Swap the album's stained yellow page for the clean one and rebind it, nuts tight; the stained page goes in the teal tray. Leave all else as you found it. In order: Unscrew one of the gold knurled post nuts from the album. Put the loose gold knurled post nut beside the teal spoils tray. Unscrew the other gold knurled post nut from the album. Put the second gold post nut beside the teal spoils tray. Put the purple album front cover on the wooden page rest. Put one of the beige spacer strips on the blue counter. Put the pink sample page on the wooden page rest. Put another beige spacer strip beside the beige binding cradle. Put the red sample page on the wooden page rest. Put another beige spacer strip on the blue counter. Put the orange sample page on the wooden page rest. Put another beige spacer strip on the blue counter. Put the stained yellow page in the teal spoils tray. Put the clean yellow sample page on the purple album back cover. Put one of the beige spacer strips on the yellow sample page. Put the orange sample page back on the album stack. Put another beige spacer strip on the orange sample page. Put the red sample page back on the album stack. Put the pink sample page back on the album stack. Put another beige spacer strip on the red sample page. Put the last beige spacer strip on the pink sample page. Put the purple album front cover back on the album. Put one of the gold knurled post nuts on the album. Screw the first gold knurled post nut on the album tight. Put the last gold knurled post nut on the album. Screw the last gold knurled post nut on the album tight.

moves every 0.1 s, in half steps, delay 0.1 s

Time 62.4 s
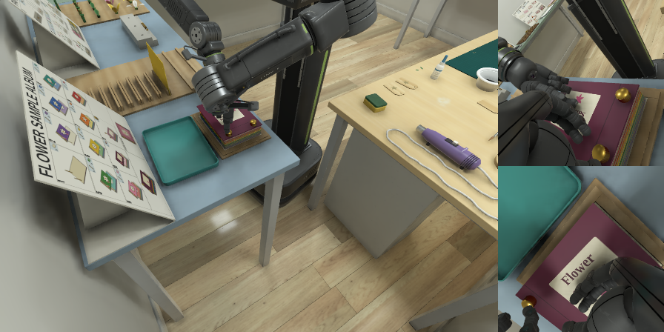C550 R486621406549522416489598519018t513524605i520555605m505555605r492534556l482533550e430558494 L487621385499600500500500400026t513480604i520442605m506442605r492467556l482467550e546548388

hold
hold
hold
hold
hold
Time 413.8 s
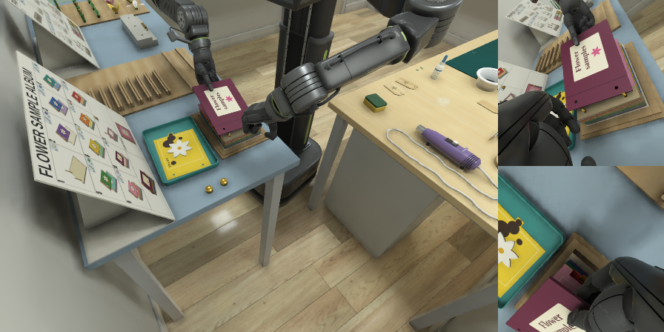C550 R473617419544527415483596522000t512535604i519544604m505545605r491536547l482535543e424579516 L507617372500600500584500446017t514482591i514440591m506463562r492466555l482468550e588554392

hold
hold
hold
hold
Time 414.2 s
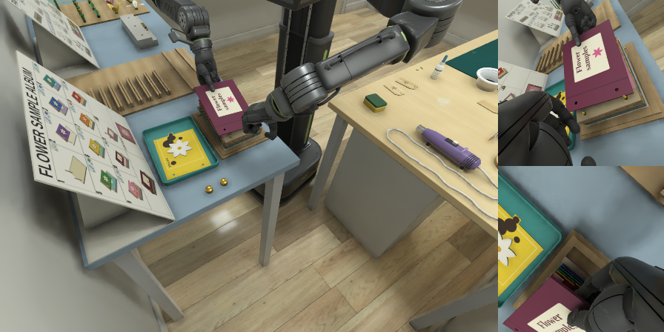C550 R474617418544527415483596522000t512535604i519544604m505545605r491536547l482535543e424579515 L507617372500600500584500446017t514482591i514440591m506463562r492466555l482468550e588554392

hold
R500500503
R500500506
R497500508
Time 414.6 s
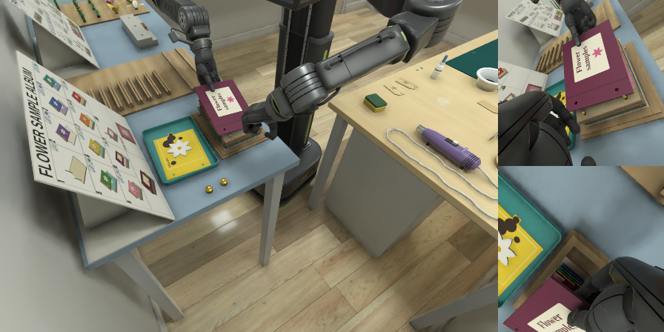C550 R474617418544527415483596522000t512535604i519544604m505545605r491536547l482535543e424579515 L507617372500600500584500446017t514482591i514440591m506463562r492466555l482468550e588554392

R498498510
R498498510
R498498510
R497500508
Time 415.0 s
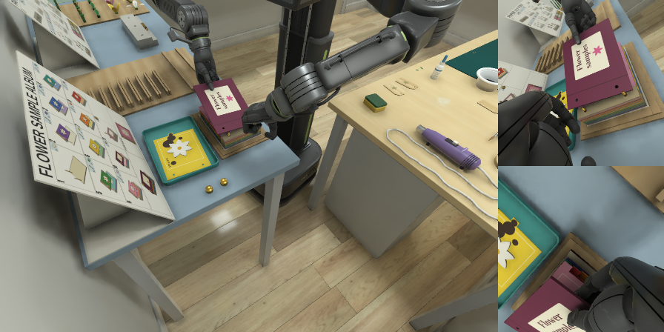C550 R473617420544527415483596522000t512535604i519544604m505545605r491536547l482535543e423579517 L507617372500600500584500446017t514482591i514440591m506463562r492466555l482468550e588554392

R495500510
R493498511
R493498514
R492496515
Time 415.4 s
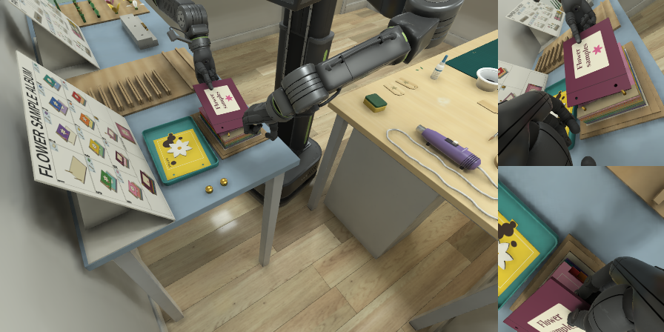C550 R472617421545527415483596522000t512535604i519544604m505545605r491536547l482535543e423579518 L508617371500600500584500446017t514482591i514440591m506463562r492466555l482468550e588554392

R492496515
R495496512t506533480i496484492m499483490
hold
Ri496485493
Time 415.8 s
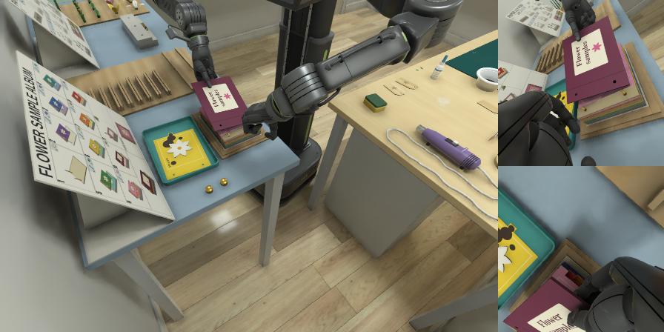C550 R471617423545527415483596522000t513535604i521544604m505545605r491536547l482535543e422578520 L507617372500600500584500446017t514482591i514440591m506463562r492466555l482468550e588554392

Ri495487494m499484490
hold
hold
Ri495488494m498482489
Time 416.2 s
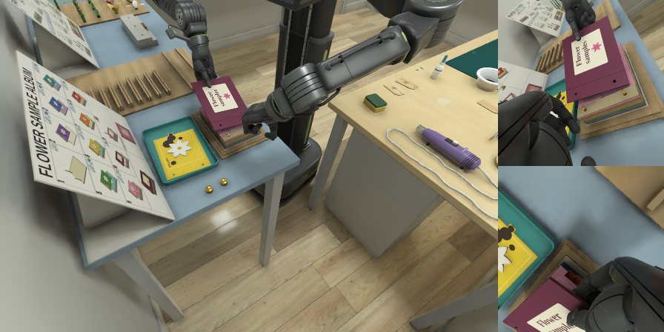C550 R471617423545527415483596522000t513535604i522544605m506545605r491536547l482535543e422578520 L507617372500600500584500446017t514482591i514440591m506463562r492466555l482468550e588554392

R498498504
hold
R498500504
hold
hold
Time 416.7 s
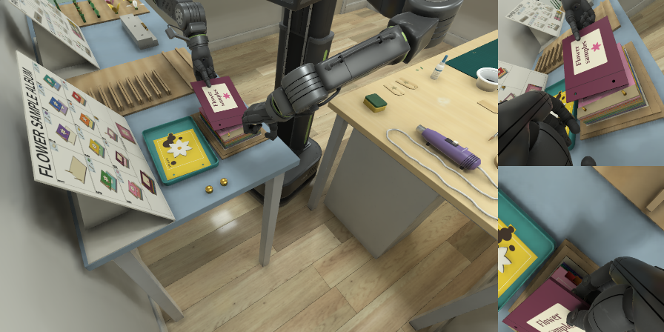C550 R471617423545527415483596522000t513535604i522544605m506545605r491536547l482535543e422578521 L507617372500600500584500446017t514482591i514440591m506463562r492466555l482468550e588554392

R500500500499500493500
R502502499498498486500
R500502497497496481500
R502504496496496480500
